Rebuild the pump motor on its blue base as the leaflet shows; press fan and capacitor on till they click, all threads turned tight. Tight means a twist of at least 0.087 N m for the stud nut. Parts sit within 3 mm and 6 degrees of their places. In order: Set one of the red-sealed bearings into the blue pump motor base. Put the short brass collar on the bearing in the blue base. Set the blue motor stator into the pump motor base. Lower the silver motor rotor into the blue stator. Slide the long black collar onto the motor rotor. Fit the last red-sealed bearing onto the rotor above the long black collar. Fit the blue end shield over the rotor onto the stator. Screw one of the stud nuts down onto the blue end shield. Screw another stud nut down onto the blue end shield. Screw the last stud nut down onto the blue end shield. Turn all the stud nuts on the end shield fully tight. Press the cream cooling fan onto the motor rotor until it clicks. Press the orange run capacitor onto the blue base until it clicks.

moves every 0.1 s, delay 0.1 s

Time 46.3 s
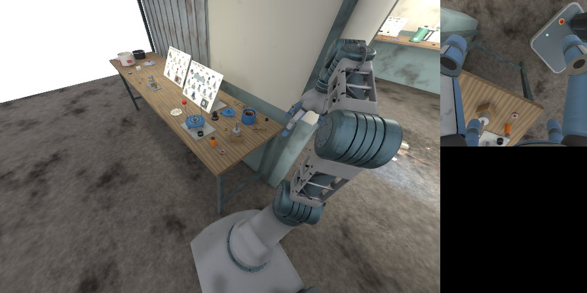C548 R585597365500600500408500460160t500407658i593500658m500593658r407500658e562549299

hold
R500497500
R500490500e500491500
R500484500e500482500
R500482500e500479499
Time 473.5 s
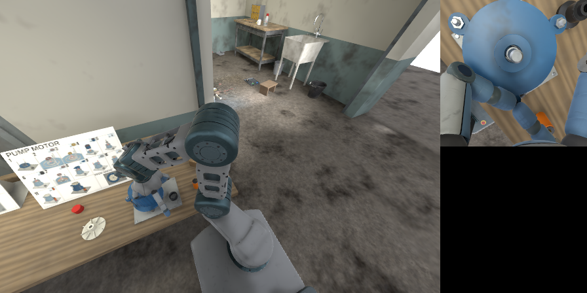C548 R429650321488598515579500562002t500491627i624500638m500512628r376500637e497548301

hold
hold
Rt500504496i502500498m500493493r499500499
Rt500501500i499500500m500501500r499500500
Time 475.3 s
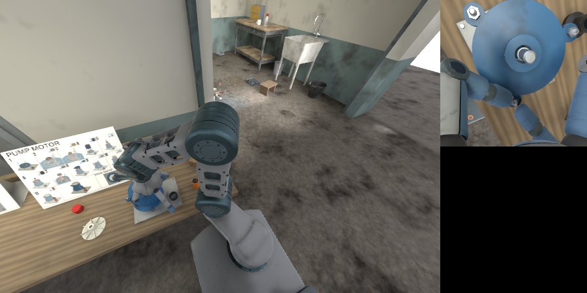C548 R429650321487598514560497580012t500485627i624500638m500516628r376500638e498548302

R500500500497451500500
R500500500496454501500
R500500501496470502500
hold
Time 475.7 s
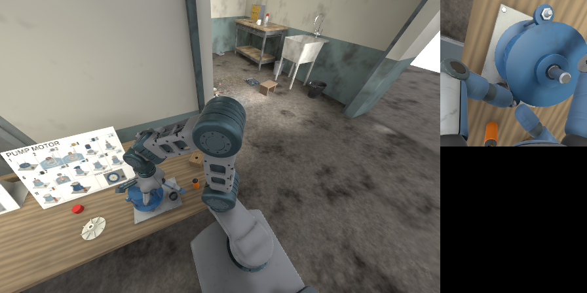C548 R428650321482598501494498600012t500485627i624500638m500516628r376500638e501548307

hold
hold
R501500500
hold
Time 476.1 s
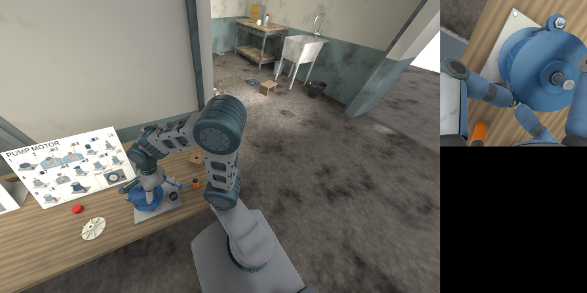C548 R428650321481598497484500599012t500485627i624500638m500516628r376500638e501548308

R501500500
R501500500
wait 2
Rt500505501m500495500
hold
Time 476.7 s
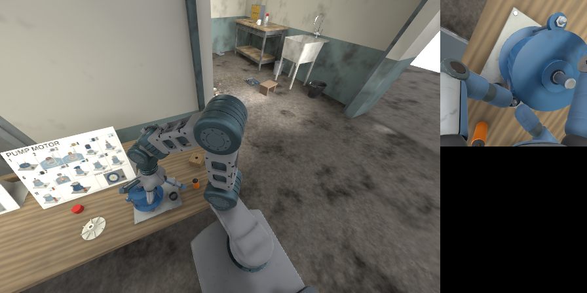C548 R429650321481598497485500599012t500485627i624500638m500516628r376500638e501548308

Rt500505500m500495500
Rt500505500m500495500
Rt500502498m500498498
Rt500505494i497500503m500493492r503500503
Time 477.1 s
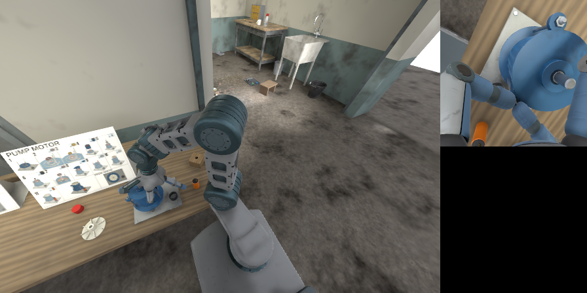C548 R429650321481598497485500599002t500490628i624500638m500511628r376500638e501548308

R500500500t500508491i494500506m500487486r506500505
Rt500509490i493500506m500486485r507500506
Ri492500506m500485485r507500506
Ri493500505r507500505
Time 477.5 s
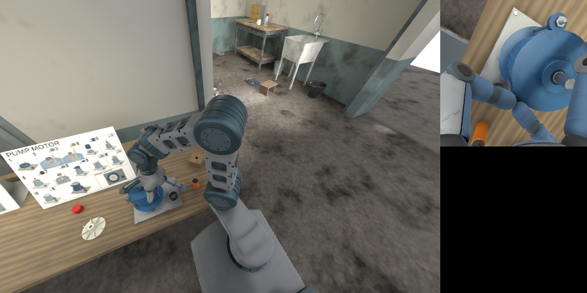C548 R429650321481598497485500599002t500490628i620500642m500511628r381500642e501548308

Ri493500505r507500505
Ri493500505r507500505
Ri493500505r507500505
Ri493500505r507500505
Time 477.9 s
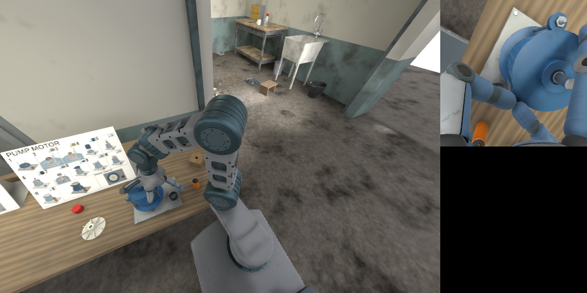C548 R429650321481598497485500599002t500490628i611500648m500511628r389500648e501548308

Rt500509492i508500494r494500495
Ri508500494r495500496
Ri506500495
Ri508500494r491500493
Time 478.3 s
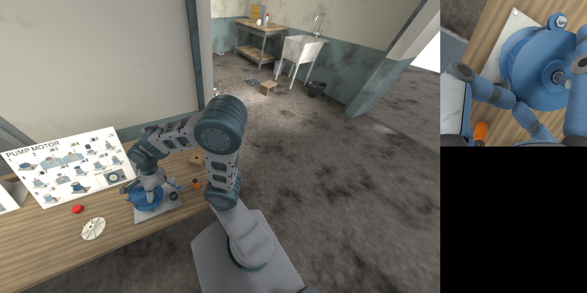C548 R429650321481598497485500599002t500490628i612500647m500511628r389500648e501548308

Ri509500492r490500492
Ri509500492r490500492
Ri506500494r492500493
hold
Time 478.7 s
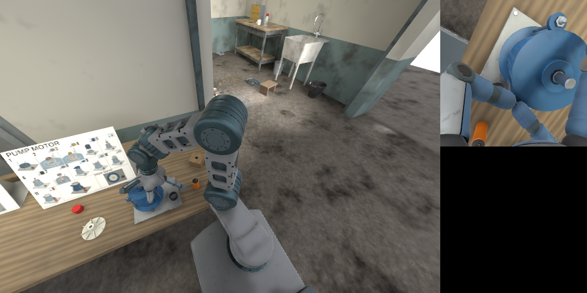C548 R429650321481598497485500599002t500490628i621500640m500511628r380500641e501548308

hold
hold
R501500500500503500500
R501499500500507500500
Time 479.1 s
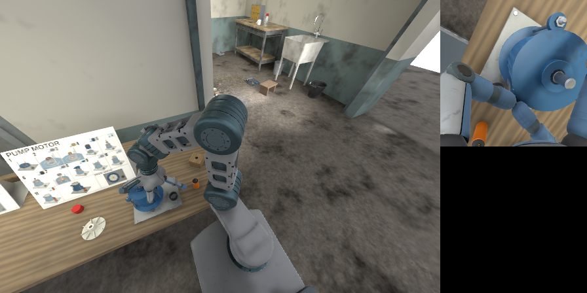C548 R429650321481598497485500599002t500490628i624500637m500511628r375500637e501548308

R501499500500509500500
R501499500500509500500
R501499500500508500500
R501499500500508500500
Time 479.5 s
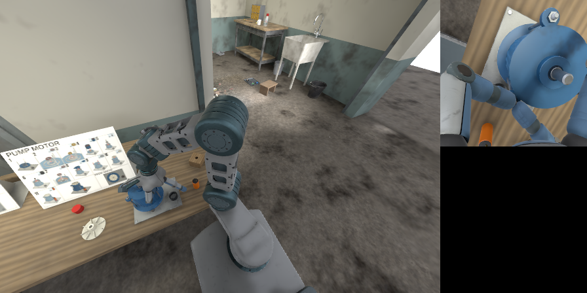C548 R429650321481598499495500600002t500490628i624500637m500511628r375500637e502548307

R501499500500509500500
R501499499501509500500
R501499499501509500500
R501499499500510500500
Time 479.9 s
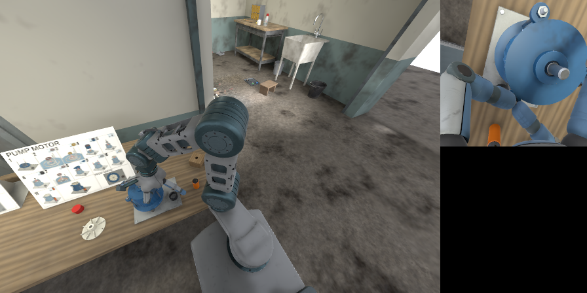C548 R429650321481598502508500600002t500490628i624500637m500511628r375500637e502548306

R501500500500515500500
R501500500500519500500
R501499500500514500500
hold
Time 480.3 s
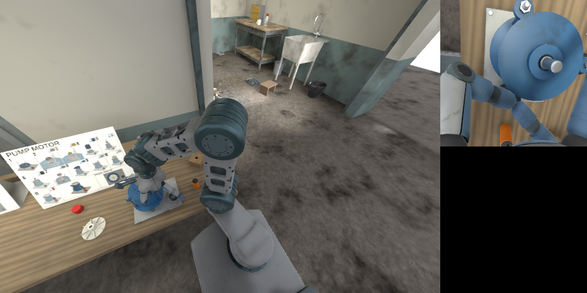C548 R429650321481598506527500596002t500490628i624500637m500511628r375500637e501548305

R501500500500502500500
hold
hold
Rt500505496i501500499m500492493
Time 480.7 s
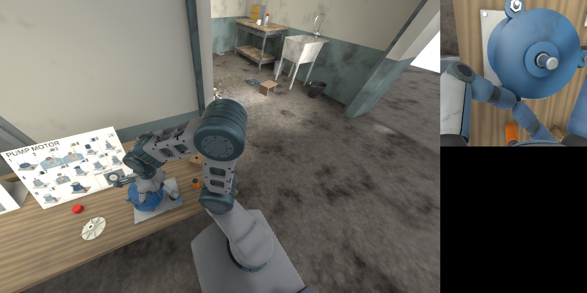C548 R429650321482598507533500595002t500490628i624500637m500511628r375500637e501548304

Rt500500501i500500499m500501500
Rt500498500i499500500m500502500
Rt500495500i501500499m500505500
R500500500t500494500m500505500
Rt500496500i503500498
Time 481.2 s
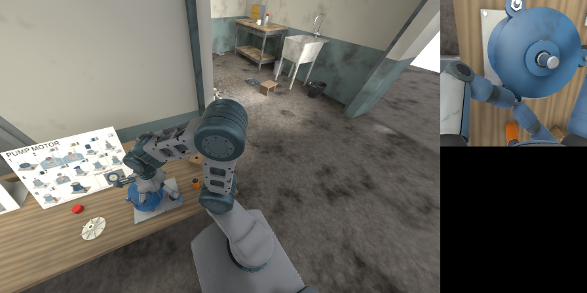C548 R429650321482598507533500594006t500488628i621500640m500513628r375500637e501549304

Rt500498499m500501499r501500501
Rt500500499
hold
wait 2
R500500500500497500500
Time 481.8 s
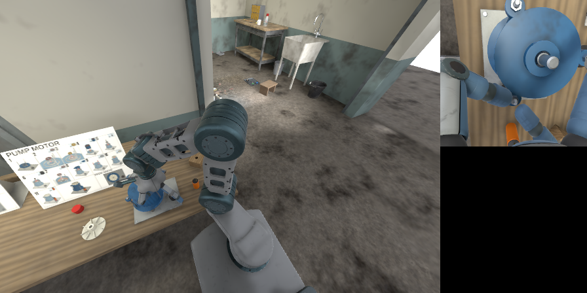C548 R429650321482598507533500594012t500484628i624500638m500516628r376500638e501549304

R499500500502480499500
R499500500504462498500i500500501
R500500500503453499500
R501500500501451499500
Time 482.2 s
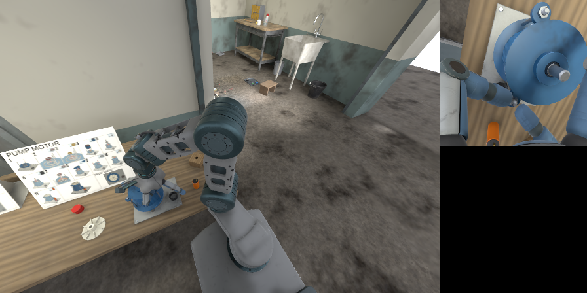C548 R429650321482598503497496600012t500484628i624500638m500516628r376500638e501548306

R500500501498451499500
R500500500495454499500
R500500500496471499500
R500500501498489500500i500500499
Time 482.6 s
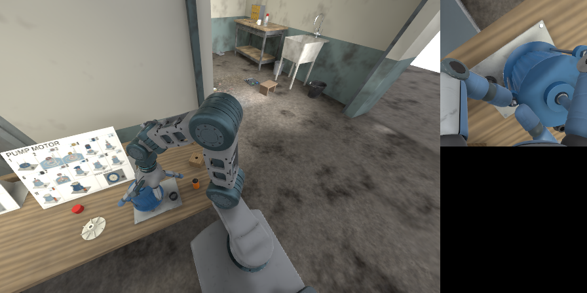C548 R429650320486598488436500576012t500484628i624500639m500516628r376500638e499549311

hold
R500500500
hold
Rt500505500m500495500
hold
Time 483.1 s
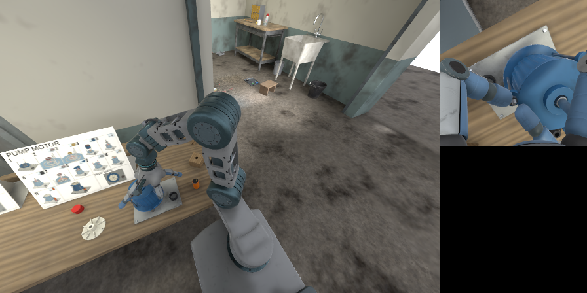C548 R429650321486598487433500574012t500484628i624500638m500516628r376500638e497549313

Rt500505500m500495500
Rt500505500m500495500
Rt500500499m500497500
Rt500503496i499500501m500495495r503500503
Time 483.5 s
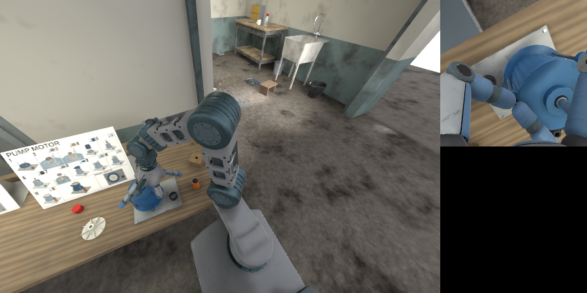C548 R429650321486598487433500574002t500490629i624500638m500511629r376500638e497549313

Rt500506492i496500504m500490488r506500506
Rt500509490i493500506m500486484r507500506
Rt500509491i493500506r507500506
Ri493500506r507500505
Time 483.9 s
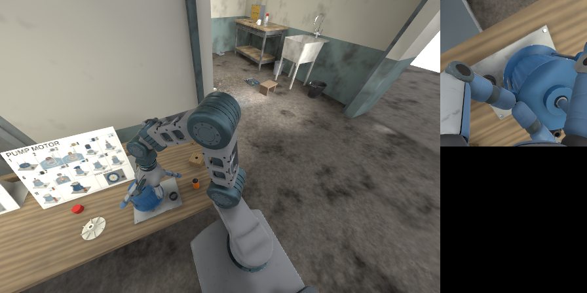C548 R429650321486598487433500574002t500490627i619500642m500510628r381500643e497549313

Ri493500505r507500505
Ri493500505r507500505
Rr507500505
Ri493500504r507500505
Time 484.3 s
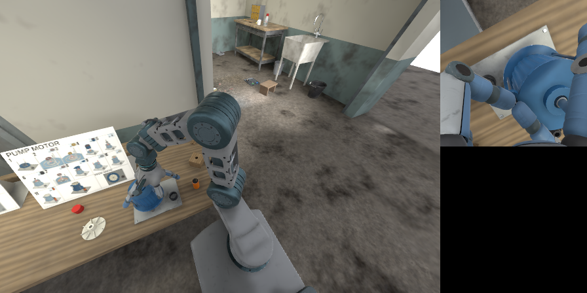C548 R429650321486598487433500574002t500490627i611500649m500510628r389500649e497549313

Rt500509493i505500496r495500496
Ri508500494r495500496
Rt500509492i510500493
Ri509500493r495500496
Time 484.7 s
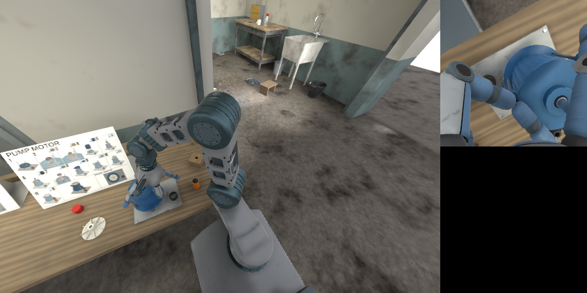C548 R429650321486598487433500574002t500490628i614500646m500510628r388500648e497549313

Ri507500494r492500494
Ri505500495r491500493
Ri505500495r493500494
hold
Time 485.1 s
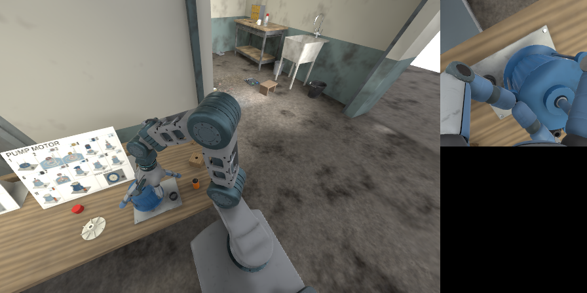C548 R429650321486598487433500574002t500490627i622500640m500510628r380500642e497549313

hold
hold
R500500500500515500500
R500499500500530500500
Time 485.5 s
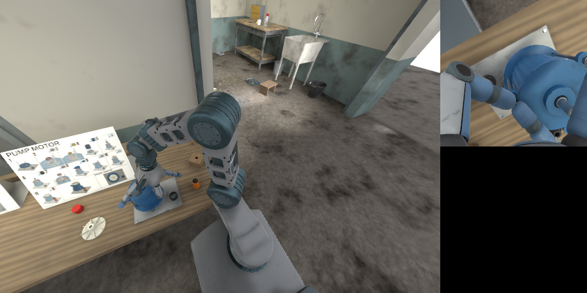C548 R429650321486598487434500575002t500490627i625500637m500510628r378500640e497549313

R500499500500537500500
R500500500500536500500e508499493
R500500500500531500500
R501501500500526500500t500507494i501500499r496500496
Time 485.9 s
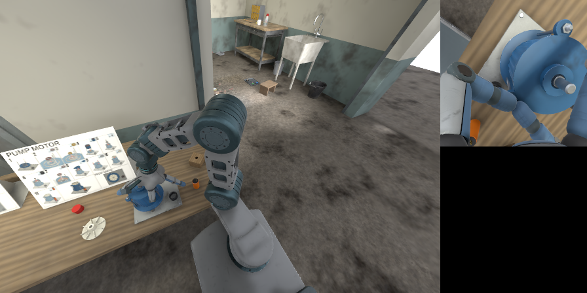C548 R429649321481598496479500598000t500491626i625500637m500511629r378500640e501549309

R501501499500524500500
R500501499500523499500r496500496
R500501499500523499500r496500496
R500501499500523500500
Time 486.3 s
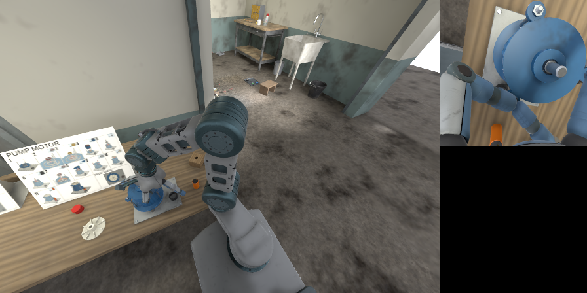C548 R429649321481598503514500599000t500491626i626500636m500510628r374500636e501548307

R500501499500522500500
R500501500500522500500
R500501500500523500500m500488488r499500499
R499501500500522500500
